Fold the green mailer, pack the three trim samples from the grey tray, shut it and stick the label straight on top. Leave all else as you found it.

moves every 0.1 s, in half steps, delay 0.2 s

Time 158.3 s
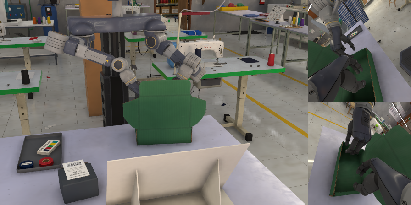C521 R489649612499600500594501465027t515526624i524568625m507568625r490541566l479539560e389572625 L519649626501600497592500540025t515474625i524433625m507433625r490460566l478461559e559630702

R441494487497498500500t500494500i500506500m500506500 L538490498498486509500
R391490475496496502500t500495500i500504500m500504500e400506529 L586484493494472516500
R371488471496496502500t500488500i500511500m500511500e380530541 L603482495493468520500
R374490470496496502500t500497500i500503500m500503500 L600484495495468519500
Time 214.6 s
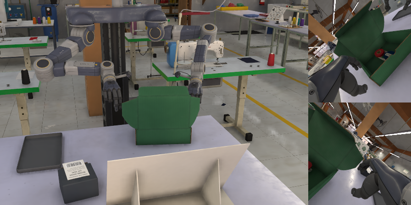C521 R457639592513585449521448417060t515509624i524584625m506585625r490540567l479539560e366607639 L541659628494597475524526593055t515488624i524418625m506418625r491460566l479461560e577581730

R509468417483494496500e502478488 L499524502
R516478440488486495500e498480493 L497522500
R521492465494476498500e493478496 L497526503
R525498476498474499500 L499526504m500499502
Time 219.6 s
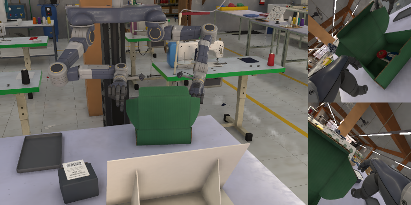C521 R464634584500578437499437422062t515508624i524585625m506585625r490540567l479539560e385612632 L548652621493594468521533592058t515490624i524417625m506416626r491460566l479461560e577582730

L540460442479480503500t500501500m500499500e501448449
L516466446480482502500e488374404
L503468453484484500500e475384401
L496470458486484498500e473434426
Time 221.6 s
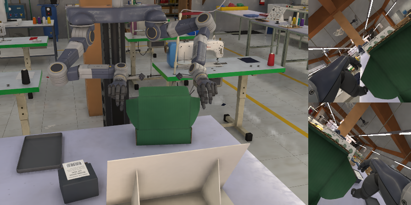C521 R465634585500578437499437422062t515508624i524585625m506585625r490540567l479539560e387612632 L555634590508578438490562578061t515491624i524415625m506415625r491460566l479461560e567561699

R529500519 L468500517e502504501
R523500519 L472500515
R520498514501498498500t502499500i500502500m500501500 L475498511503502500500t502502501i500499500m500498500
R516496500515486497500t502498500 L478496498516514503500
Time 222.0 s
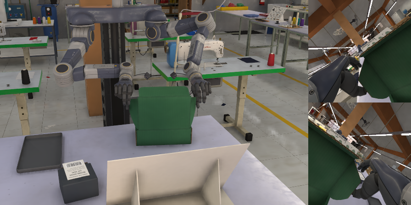C521 R472634587500579439500439421062t514508624i524585625m506585625r490540567l479539560e394613631 L549634593509578439489562578061t514491624i524415625m506415625r491460566l479461560e567560699

R512492489531474497500t502497500i500502500m500502500e464480496 L485492487530526507500t502503500i500498500m500498500e498478506
R508488484535468495500m500502500e456474497 L488488483535532508500t502502500i500498500
R510488488534468494500t502502501i500499500m500499500r500500499e460478498 L486486486532532508500t501499500i500501500m500501500
R518488497519472493500t501508500i500496500m500496499r500500498l500500499e473488501 L478490495521528509500t501496500i500503500m500503500l500500499
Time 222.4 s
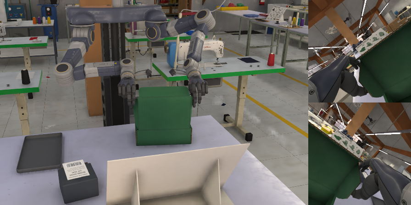C521 R476633587510589455513454412067t514505624i524587625m506587625r490540567l479539560e389610630 L544633591496588454501546589067t514495624i524413625m506413625r491460566l479461560e567557700

R527490505505476491500t501513500i500494500m500494499r500500497l500500497e486498504 L469494503505524509500t501489500i500506500m500505499r499500498l500500498
R532494511498478490500t502520498i499491500m500491499r500500497e492504504 L466496506497522510500t502478499i499511500m500510499r499500497l500500497e531578523
R531496510498480490500t503522497i499488499m500489499r500500497l500500497 L468494507495520509500t503472496i499513499m500512498r500500497e522580518
R518496507498488493500t503512499i500494500m500494500r500500497 L481496505498512506500t503485498i499507499m500506499r500500497l501500497e511552509
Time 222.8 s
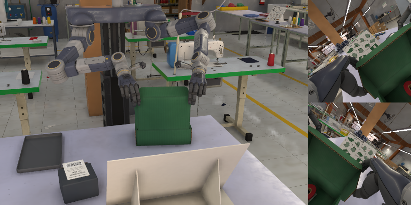C521 R481632587521591465526461412054t513514624i524582625m506582624r490540564l479540558e384609631 L539632591484591463514540591057t513489624i524417625m506417625r490460565l479461558e570566703

Ri500494500m500495500r500500497l501501498 L489498501t503490498i500510499m500508499r500500497
Rt501502500r500500497l501501498 L492500501499500502500t502497500i500507500r500500497l501499498
R499500502t501501500l500501498 Lt502499500i501505500m500503501r500500497l500500498
Rt501501500i501499500r500501498 Lt501500500i501503500r500499497l500500498
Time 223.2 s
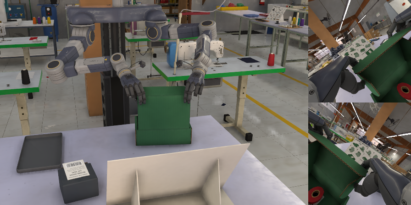C521 R484631588527590466531459415034t514524624i523574625m506572624r490540560l479540554e383609631 L536631591478590463519542589030t514474623i523428625m506430623r490460560l479460555e572572705

R500498503498500499500t501501500m500500501r500501500 Lt501500500i500501500r500499499l500500499
R499500504494496498500t501501500i500501500m500501500 L493500505494504501500t500499500m500500499r500500501l500500501
R498500506488492495500t501501500r500499501l501500501e493506505 L495500506487510503500i499499500e509578523
R496500507485490496500t501499500i499502500m500502500 L496502507483512504500t501500500i500498500m500498499e507598529
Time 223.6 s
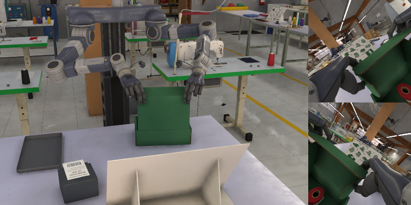C521 R485631588528590466532458415036t513522624i524573625m506572625r490541559l479541553e383609632 L536631591478590462519542589032t513476624i523428625m506430624r490459558l479460553e572574706

R497502510485490493500t501501500i499500500m500501500 L498504512485510506500t502499500i500499500m500499500e500590526
R496512523487492494500t501500500i500501500m500502500 L496510523486510504500t501500500i500499500m500499500
R495522535488492495500t501500500i500501500 L496520536487508503500t502501500i500498500m500498500
R495522535489492494500i500501500 L495522537489508504500t502502500
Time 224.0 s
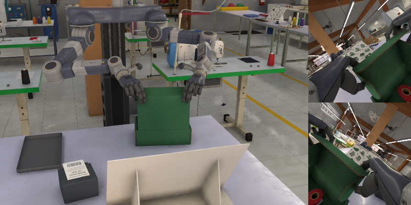C521 R484631589534584459535448422039t512521624i522575625m506573624r490540560l479541554e378613635 L536632593472585455525552582035t512477624i523425625m506429623r490460560l479460554e573593713

R496520530489494494500t502500500m500499500 L496520530489506504500m500499500
R497520529489494494500m500499500 L495520527488506505500t503500500i500501500
R497520529489494494500t503501500 L497520529488508505500
R495520527489492494500i501498500 L498520527491510505500t504499500i500502499
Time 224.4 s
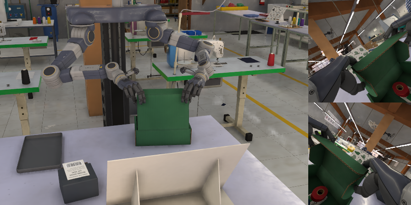C521 R484636596540579454537440429041t512520624i522577625m506574624r490540560l479541554e374621643 L535636599467579449527560575039t512479623i523423625m506427623r490460560l479460554e570608722

R494520526491488495500t503501500m500499500 L498522524492512504500i500503499m500501500
R492522525494486495500t503501500i500497500 L498522524493512502500t503499500e484532510
R494522523495486496500 L498522524496512502500t503498500i500503500e486522507
R494520523498486499500t503502500 L498522524499514502500e490514502
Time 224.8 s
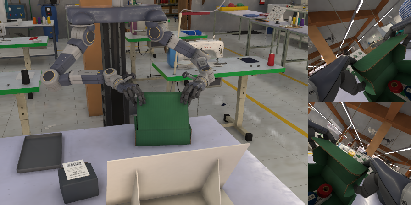C521 R483640601546574452540434436040t513521624i523577625m506573624r490540560l479541554e369626651 L535640605461574446531566568037t514478623i523424625m506428623r490460560l479460554e566618726

R492522522502486501500 L499522523500514500500i500503500
R493522520502486501500i500497499 L499522520503514500500
R493522520502488501500m500501500 L499522520504514498500i500503500
R493524520503490503500 L498524522503510497500
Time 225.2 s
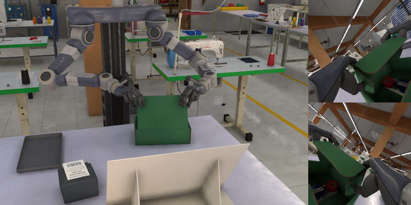C521 R482645606552574457546433442039t514521624i523576625m506573624r490540560l479541554e364626655 L535645610455573449537567564037t515478623i523424625m506428623r490460560l479460554e564620727

R495526522503494503500i500498500 L496526523501506498500
R496518515 L497518516t501498500i500503500
R498506506500498500500 L498506506501502498500
Rt501502500
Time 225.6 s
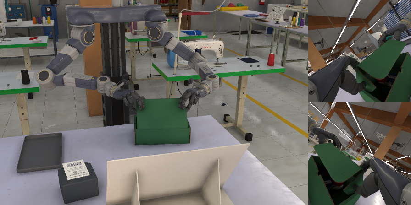C521 R481650611553575461550435443039t514521624i523576625m506574624r490540560l479541554e362627659 L535650614452575453542566562037t515478623i523424625m506428623r490460560l479460554e563622728

hold
R499496502503500503500t501500500i499500500m500502500 Lt501498500
R492484501514500512500 Li499503500
R486472501526498522500t501497500i500503500m500503500
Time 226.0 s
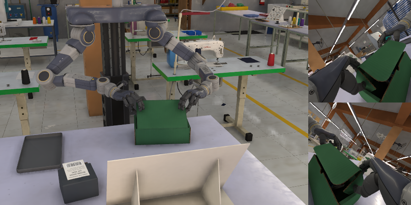C521 R481651611554575462551435444039t514521624i523576625m506574624r490540560l479541554e362626657 L535651614452575454543565562037t514478624i523424625m506428623r490460560l479460554e563622727

R487466503529498527500t502496500m500503500r500500502l500499502e512340382 Li499504500
R492466506531500528500t501495500i501503500m500503501l500500503e531340403 Lt501498500
R501470511531512523500t500491500i501507500m500507501r500500502e546382432
R510476516530524517500t499495500i501503500m500504500r500500502l500500502e559428451
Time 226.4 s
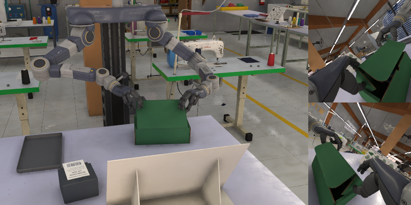C521 R478645611541588477561455434046t515517624i523578625m506578624r490540561l479540555e364596635 L535651614452575454543565562037t514478624i522425625m506428623r490460560l479460554e563622727

R516482518530532514500t500489500i500510500m500510500r500500502e566458458 Li500503499
R517484517527532515500t500497500i500503500m500503500r500500502l500499501
R521488515527532515500t500490500i500509500m500510500r500500502l500499501
R524490515525532513500t500497500i500502500m500503500 Lt500498499
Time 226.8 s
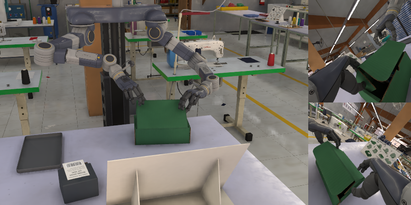C521 R481641615524597494549482415066t515507624i524587625m506587625r491540564l479540558e378585626 L535651614452575454543565562036t514478624i522424625m506428623r490460560l479460554e563622727

R537494515514528512500t500491500i500508500m500509500r500500502l500500501e586488478
R548500514500524510500t500497500i500503500m500503500l500500501e602494483
R557504513492522509500t500495500i500506500m500505500e611498491
R559508510490522509500t500497500m500503500e612502500
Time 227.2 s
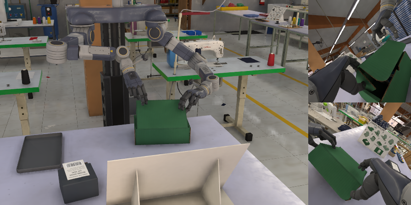C521 R487639618516599501532496405079t515500624i524593625m506594625r491540566l479539559e397583622 L535651614452575454543565562036t514478623i522424625m506428623r490460560l479460554e563622728

R558510509490522509500t500497500i500503500m500503500e612506510 Lt501497500i501504500
R555510509492522509500t500501500i500498500m500499500e601508516
R540512508499516507500e572508516
R526512503503510505500t500505500i500496500m500496500e547504513 L499498502t501500500i500502499m500497500
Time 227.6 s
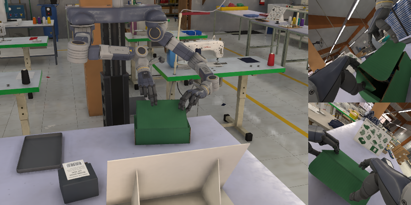C521 R500641620508599492516491402087t515496624i524598625m506598625r491540566l479539559e421583623 L535651614452575454543565562036t514478623i523424625m506428623r490460560l479460554e563622728

R517514501505508507500i500499500m500498500r500501499e537510512 L506490499504504498500t501501500i499502499
R516514503506508508500t500511501i500495501m500494500r500501498l500500498e534510513 L515482497508506494500t501503500i499501499m500497500r500500501
R509510505t500503500i500498500m500498500r499500500l501500500 L521480494509508492500t502507500i500497500m500495501r500500502l500500502
Rt500498500l500500501 L520482488510508491500t501507501l500500504
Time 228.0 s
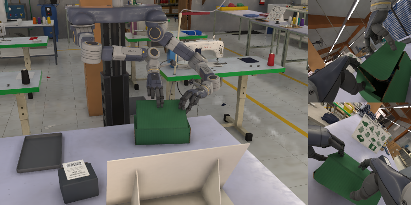C521 R506645620502600494508494401078t515501624i524594625m506594625r491540566l479539559e430585626 L536649614452576457545564563038t514478623i523424625m506426623r490460560l479460554e565618726

R499500502r500500501 L518484478513506487500t500509501i501493501m500493502r500500502e520450454
L513490469514504483500t500504501i500497501m500496501r500500502l501501502e516446446
L509496461514504480500t500506500i500494500m500494500r500500502l500500501e507448438
L506500455514504477500t500503500i500497500m500497500r500500502l500500501
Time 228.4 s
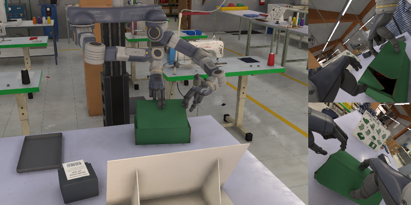C521 R507645621500600495507495400076t515502625i523593625m506593625r490540566l478539560e431585626 L541647611457584466553554566053t515487624i524419625m506419625r490460562l478460558e569608717

L504502454515502476500t500506500i500494500m500494500r500500502l500500501
L506502453515502476500t500503500i500497500m500497500r500500502
L507500454515502476500t500506500i500495500m500495500
L504502454515502476500
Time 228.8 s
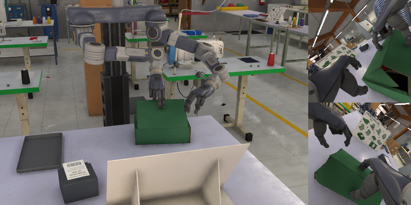C521 R507645621500600495507495400077t515501625i523592625m506593625r490540566l478539560e431585626 L544648601471593478562536569064t515493624i524413626m507413625r491460565l478461559e568598702

L503506459515502476500t500506500i500495500m500495500
L501510462514502477500m500496500
Ri501499500 L493526474511502483500t500503500i500497500m500497500
L483548489506500489500e467510465
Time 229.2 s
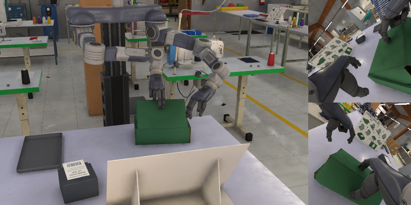C521 R507645621500600495507495400077t515501625i524592625m506593625r490540566l478539560e431585626 L546649591487599489568516571076t515499625i524408626m507408625r491460566l479461559e560591687

L475566505e485522490
L470574517e493536505
L474564522
L479544522
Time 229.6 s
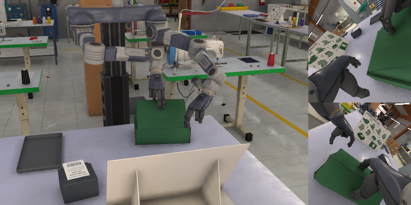C521 R507645621500600495507495400077t515501625i524592625m506593625r490540566l478539560e431585626 L543661589494600494569509571079t515501624i524406626m507406625r491460566l479461559e556595684

Ri499500500 L487522515
hold
hold
hold
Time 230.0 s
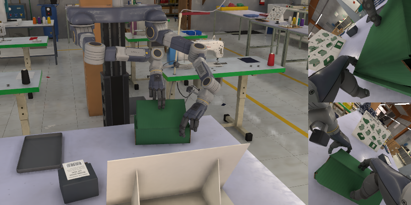C521 R507645621500600495507495400077t515501625i524592625m506593625r490540566l478539560e431585626 L539670593494600493569509571080t515501624i524406626m507406625r491460566l479461559e557599686

hold
hold
hold
L497496503
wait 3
R497500503490500500500i500499500m500499500 L498498506
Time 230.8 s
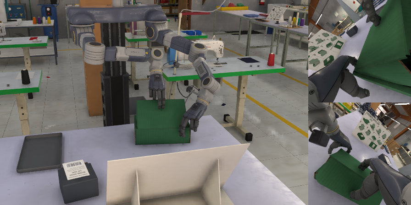C521 R507645621500600495507495400077t515501625i524592625m506593625r490540566l478539560e431585626 L540669593494600493569509572080t515501624i524406626m507406625r491460566l479461559e557599686

R499502502478500498500t500507501i500495501m500496500r500500499l501500499 L498498512
R499508502468500497500r500500498l501500498
R497512500466500497500m500497500r500500497
R498510499471500497500t501505500i500498500l500500498e521502509
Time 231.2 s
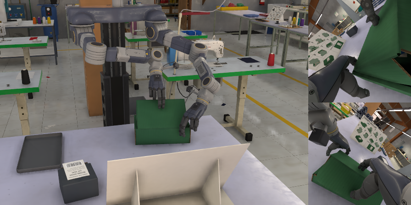C521 R507646620501598481507481402070t515504625i524589626m506590625r490540565l479539559e433586627 L540669594494600493569509572080t515501624i523405625m507406625r491460566l479461559e558599688

R497506497480500499500m500499500
R497504495484500500500m500499500
R497506497486500498500t501503500i500498500m500497500
R496514505480500499500t500504500i500497500 Li501501500
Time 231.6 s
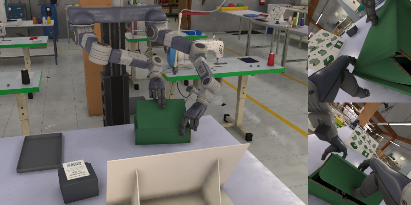C521 R507648619503594465507465407065t515508625i523587626m506588625r490540563l479539557e437586629 L540669594494600493569509572080t515501624i523405625m507406625r491460566l479461559e558599688

R495526512476500498500m500497500r500501499
R497530513477502496500t500505500i500498500m500498500
R497528513481502497500i500498500m500498500l500500499
R495524512487500500500t501505499i500497499m500498499e518518515
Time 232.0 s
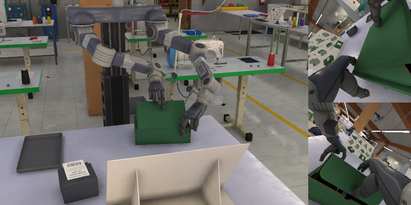C521 R507652620504587450506450413061t515509625i523584626m506585625r490541562l479539557e442591633 L540669594494600493569509572080t515501624i523406625m507406625r491460566l479461559e558599688

R497518510493500499500t501505499m500498499e511510509
R498510506t500506500i500496500m500497500e506506505
Rt500506500i500494500m500495500
hold
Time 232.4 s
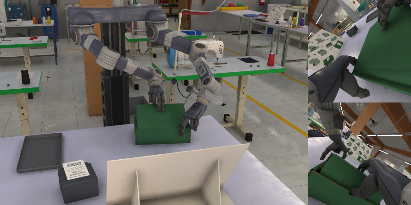C521 R507655622504583445506445417056t515512625i524584625m506584625r490541562l479539556e445593635 L540670594494600493569509572080t515501624i524406625m507406625r491460566l479461559e558599688

Rr500500499l500501499
Rr499500498l500501498
R497498503504500501500t500503500i500497500m500498500r500500498
R496494505532500503500t500501500i500499500m500499500r500500501l500499500
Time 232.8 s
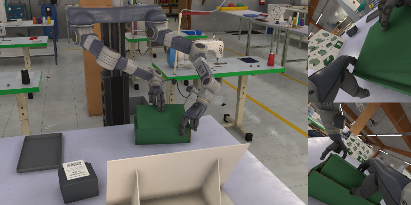C521 R507655621504583445505445417054t515513625i524582625m506582625r490541561l478540555e445593635 L540669594494600493569509572080t515501624i524406625m507406625r491460566l479461559e558599688

R495490506559498505500t500499500i500501500m500501500l500499501e447474464
R494490511554498504500t500497500i500502500m500502500
R496498515538498501500t500499500i500501500m500499500l500500501 L496498502
R496504517530500501500t500498500i500501500m500499500
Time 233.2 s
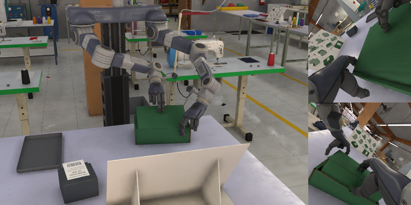C521 R507654624502597476507476403059t515512625i524585625m506586625r490541561l478539555e437589630 L540670594494600493569509571079t515501624i524406625m507406625r491460566l479461559e558599688

R497506516527500502500t500493500i500506500m500504500
R497508513524500502500t500492500m500505500r500500502l501500502
R497512510520500501500i500504500m500504500l501499502
R497516510513500500500m500502500r500500502l501499502
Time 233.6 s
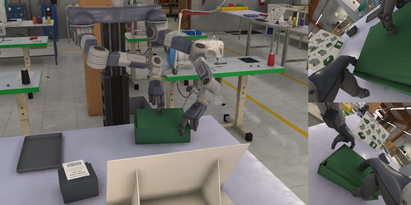C521 R507655627501600493508493401069t515506625i524589626m506591625r490541562l478539556e433591628 L540669594494600493569509571079t515501624i524406625m507406625r491460566l479461559e558599688

R498516509507500501500r500500502l500500502 L498494499
R498516506m500498500 L509472486
R497516503m500496501r500499501e502504501 L519448474
R497518503r500499501e502504501 L521428478
